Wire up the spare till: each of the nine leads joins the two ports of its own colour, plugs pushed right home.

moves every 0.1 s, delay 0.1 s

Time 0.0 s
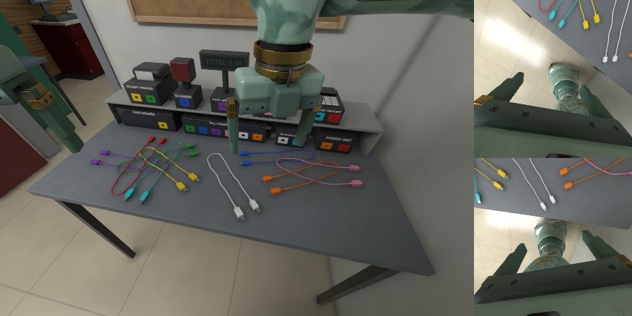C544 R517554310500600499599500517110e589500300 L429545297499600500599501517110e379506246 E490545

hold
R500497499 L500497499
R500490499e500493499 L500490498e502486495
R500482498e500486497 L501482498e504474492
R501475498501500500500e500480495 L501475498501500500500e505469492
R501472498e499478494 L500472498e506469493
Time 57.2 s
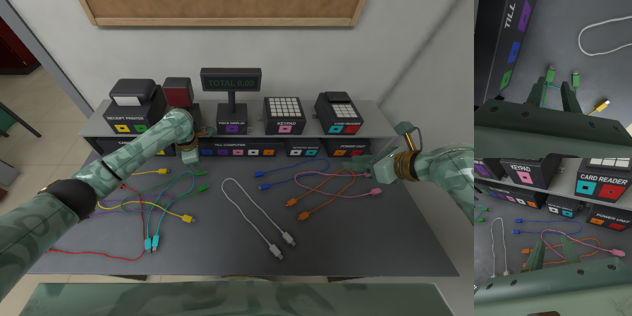C553 R586608326464573558585500552034e623586227 L468642344509600501522499402033e418585285 E500553

L500507503
hold
L500500500
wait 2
L500503499
L500507498500501500500
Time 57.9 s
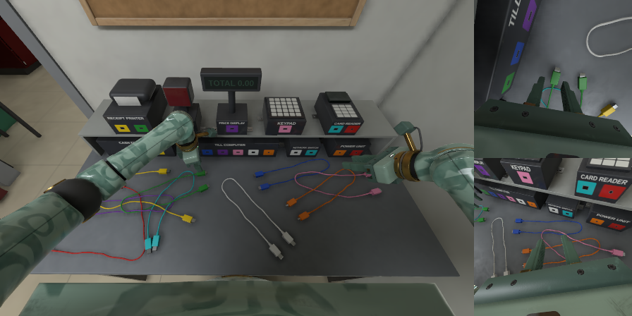C553 R586608326464573558585500552034e623586227 L467644346509600502522500402033e420585286 E500553

L500512497
L500516496500501501500
L500518497
L501516498500501500500
L501512499
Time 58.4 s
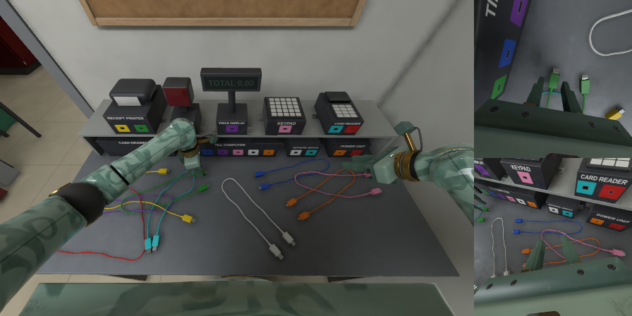C553 R586608326464573558585500552034e623586227 L467651344508600502520500402033e422587285 E500553

L500507499
L499503500
hold
L500500500
L500499500500500500467
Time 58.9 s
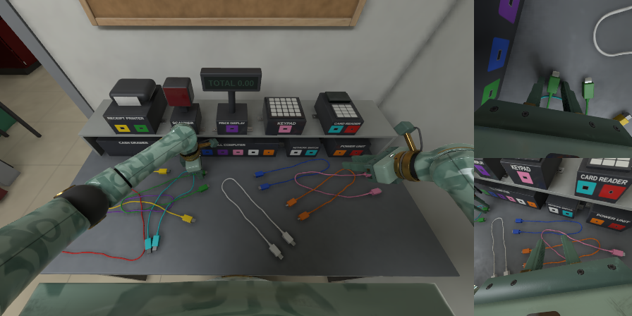C553 R586608326464573558585500552034e623586227 L467655344508600502520500402033e423588284 E500553

hold
L500499500
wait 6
L500500499
hold
hold
hold
L497493498499498503500
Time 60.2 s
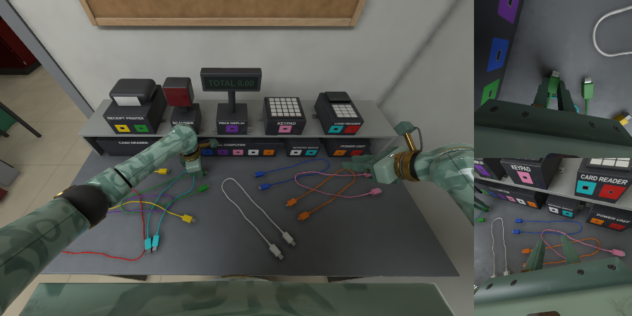C553 R586608326464573558585500552034e623586227 L468655344508600502520500402018e423588284 E500553

L494484496499495506500
L489473494498491508500
L484464492496489509500
L479458490497490507500
L477458489498493503500
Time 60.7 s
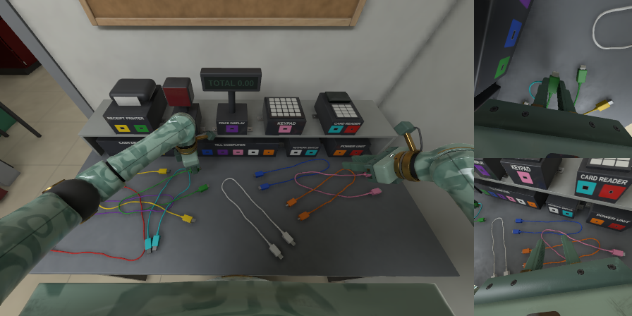C553 R586608326464573558585500552034e623586227 L462642342497600499533500405018e420585286 E500553

L473460488500496497500
L471463487502498492500e459490483
L468467486504498487500e455493473
L467470484505498485500e454492466
L465472483506497484500e455490459
